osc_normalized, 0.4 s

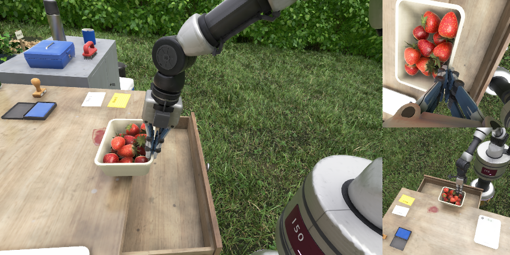R 542 -209 248, 18 0 -98, -98 0 -18, 2. Camera 521 200 626, -15 -79 -59, -99 10 11

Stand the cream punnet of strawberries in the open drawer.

[-0.404, -0.403, -0.060, -0.003, -0.024, 0.007, 0.99]
